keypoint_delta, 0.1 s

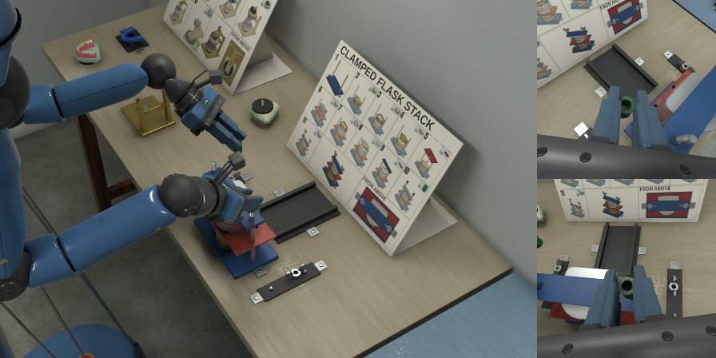R -46 1147 1070, 53 64 55, 72 0 -69, 19. L -81 1166 1263, 72 65 -26, -34 0 -94, 18. Base. Camera 2174, -1 71 70, 100 1 0

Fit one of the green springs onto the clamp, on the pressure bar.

R500505500507501494494501506 L500500500503500508497500492 B500500500
